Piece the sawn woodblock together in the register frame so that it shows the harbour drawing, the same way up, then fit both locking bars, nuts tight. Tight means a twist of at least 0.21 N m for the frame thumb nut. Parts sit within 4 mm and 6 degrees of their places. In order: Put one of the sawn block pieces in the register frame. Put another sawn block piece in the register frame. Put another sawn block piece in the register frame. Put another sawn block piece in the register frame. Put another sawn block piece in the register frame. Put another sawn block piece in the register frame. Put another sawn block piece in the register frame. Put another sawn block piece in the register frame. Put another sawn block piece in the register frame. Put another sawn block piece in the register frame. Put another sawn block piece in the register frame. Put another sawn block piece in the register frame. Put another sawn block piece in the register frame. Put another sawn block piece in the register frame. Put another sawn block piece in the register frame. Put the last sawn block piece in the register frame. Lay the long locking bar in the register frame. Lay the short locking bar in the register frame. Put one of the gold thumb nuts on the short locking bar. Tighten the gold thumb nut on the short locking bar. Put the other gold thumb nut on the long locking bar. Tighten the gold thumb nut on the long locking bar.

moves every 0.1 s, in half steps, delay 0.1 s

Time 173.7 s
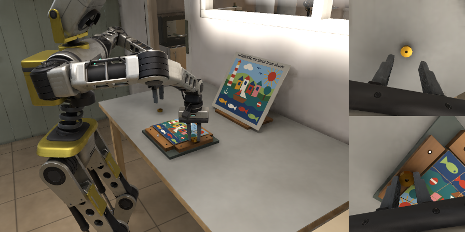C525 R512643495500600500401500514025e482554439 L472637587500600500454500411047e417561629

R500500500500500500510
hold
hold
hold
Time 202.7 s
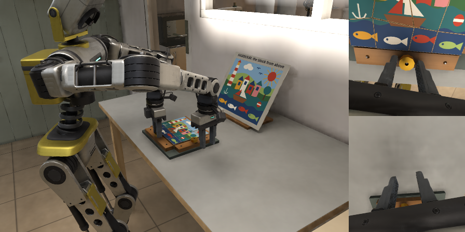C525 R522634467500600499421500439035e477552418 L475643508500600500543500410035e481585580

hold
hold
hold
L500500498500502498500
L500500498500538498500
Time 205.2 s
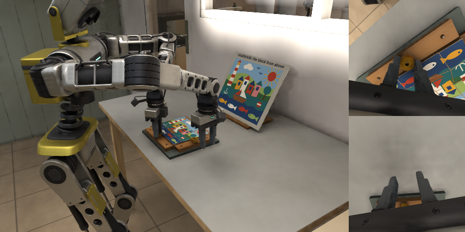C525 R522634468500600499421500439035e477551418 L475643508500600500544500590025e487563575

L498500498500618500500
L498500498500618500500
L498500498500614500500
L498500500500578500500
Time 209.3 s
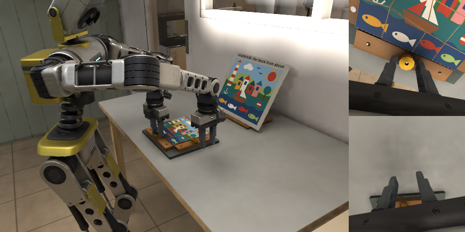C525 R522634467500600500421500439035e477551418 L475643508500600500568500427035e480588580

L500500500
hold
L500500500500504500500
L500500500500538500500
L500500500500582500500e510476499
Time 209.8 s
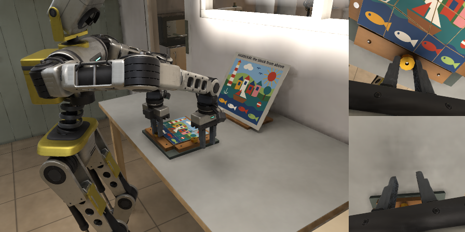C525 R522634467500600499421500439035e477552418 L475643508500600500570500429025e480588580

L500500500500608500500
L500500500500614500500
L500500500500614500500
L502500498500614500500e512470495
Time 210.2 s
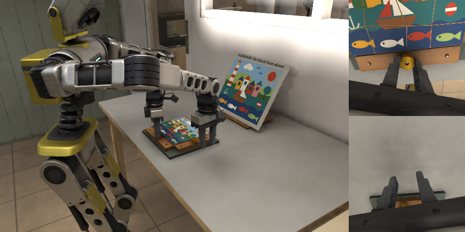C525 R522634468500600499421500439035e477552418 L474643508500600500507500400025e482583580

L502500498500614500500
L502500498500614500500
L500500498500614500500
L500500496500614500500
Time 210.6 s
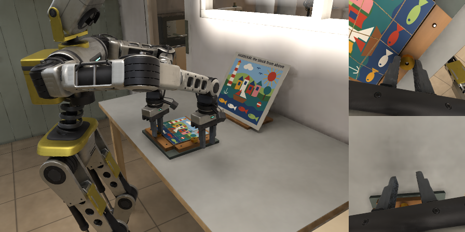C525 R522634468500600499421500439035e477552418 L475643508500600500430500429025e483577579

L500500496500614500500e509472489
L500500496500614500500
L500500496500616500500
L498500496500616500500
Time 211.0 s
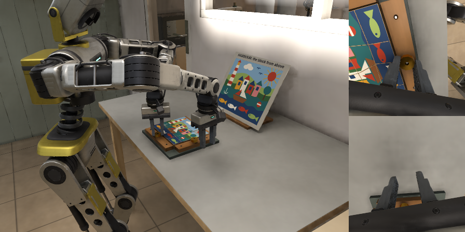C525 R522634468500600499421500439035e477552418 L475643508500600500400500505025e485572578

L498500496500614500500
L498500496500614500500e505480491
L498500496500614500500
L498500496500614500500
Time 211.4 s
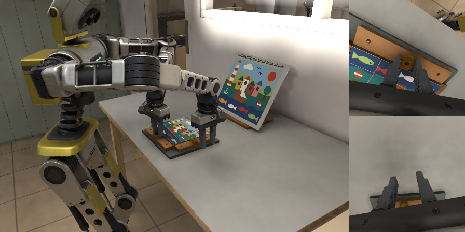C525 R522634468500600499421500439035e477552418 L475643508500600500438500578025e486568576

L496500496500614502500e505478489
L496500498500616502500
L496500498500616502500
L496500498500614500500
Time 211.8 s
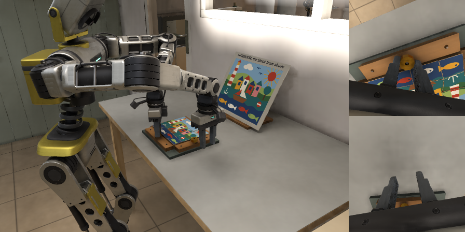C525 R522634468500600499421500439035e477552418 L475643508500600500517500599025e487564575

L496500498500614500500e505480489
L496500500500614500500
L496500500502614500500
L498500500502612500500
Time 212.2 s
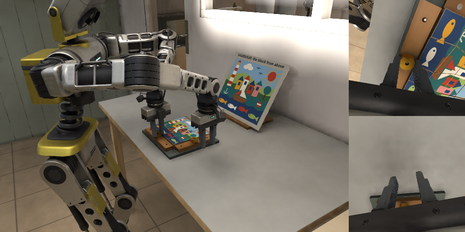C525 R522634467500600500421500439035e477551418 L475643508501600499585500553025e487560573

L498500500502576500500
L498500500500532500500
R500500500
hold
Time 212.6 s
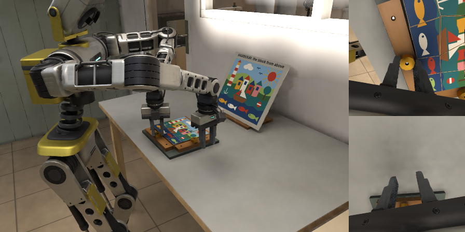C525 R522634467500600500421500439035e477551418 L475643508500600500600500500025e487558572

L498500500500500500510
hold
L500500500500496500500
L502500500500460500500
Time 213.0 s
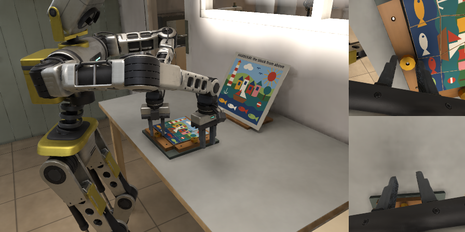C525 R522634467500600499421500439035e477551418 L474643508500600500600500499035e487558572

L502500500500416500500e500510504
L500500500500392500500
L500500500500388500500
L500502500500386500500e499516508
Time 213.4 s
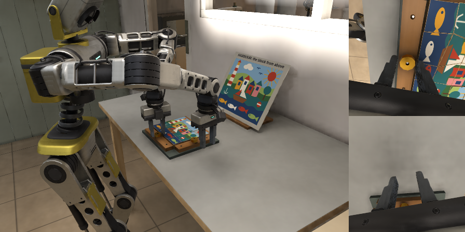C525 R522634468500600500421500439035e477551418 L475643508500600500588500548035e487560573

L500500500500386500500
L500498500500386500500
L500500500500386500500
L500502500500386500500e497518508
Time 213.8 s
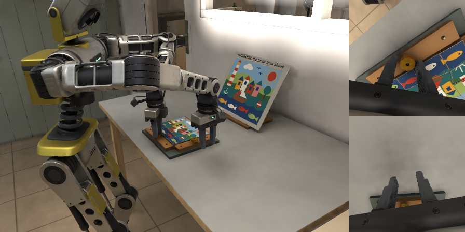C525 R522634467500600499421500439035e477552418 L475643508500600500522500598035e487564574

L500500500500386500500
L500500500500386500500
L500502500500386500500e497520506
L500500500500386500500
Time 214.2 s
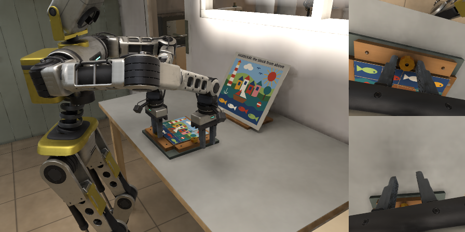C525 R522634467500600500421500439035e477551418 L475643508500600500442500581035e486568576

L500500500500386500500
L500500500500386500500e496516502
L500500500500386500500
L500500500500386500500
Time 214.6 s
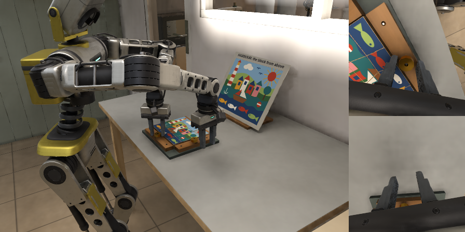C525 R522634468500600499421500439035e477552418 L475643508500600500401500510035e485572577

L500500500500386500500
L500500500500386500500
L500500500500386500500
L500502500500386500500e493522507
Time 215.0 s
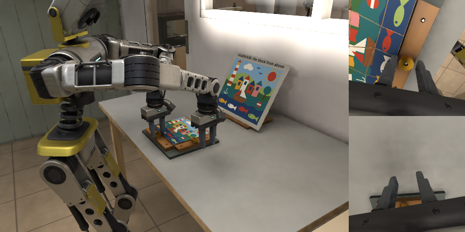C525 R522634467500600500421500439035e477552418 L475643508500600500427500432035e483578578

L500502500500386500500
L500500500500386500500
L500500500500386500500e492522503
L500500500500386500500
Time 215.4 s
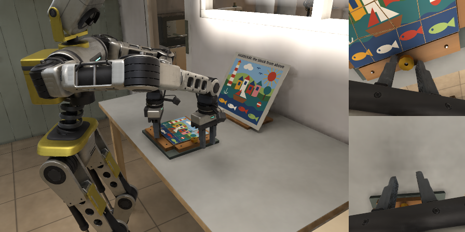C525 R522634467500600500421500439035e477552418 L475643508500600500502500400035e482583579

L500500500500390500500
L500500500500424500500
L500500500500468498480
hold
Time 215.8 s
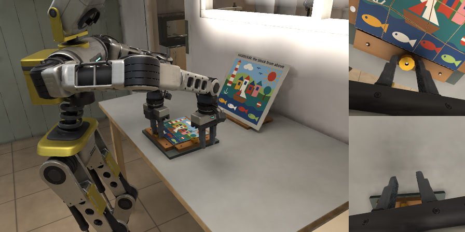C525 R522634467500600499421500439035e477552418 L475643508500600500569500427035e480588580

hold
hold
L500500500500504500500
L500500500500540500500
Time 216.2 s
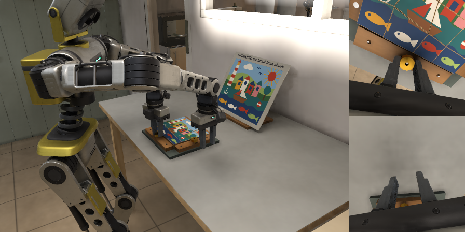C525 R522634467500600499421500439035e477552418 L475643508500600500571500429025e480588580

L500500500500584500500e510474499
L500500498500608500500
L500500498500612500500
L500500498500614500500
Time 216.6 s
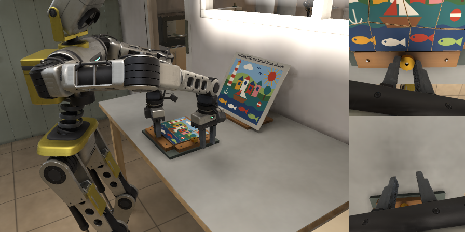C525 R522634468500600499421500439035e477552418 L475643508500600500517500401025e481584580

L500500498500614500500
L500500498500614500500e511468493
L500500498500614500500
L500500498500616500500
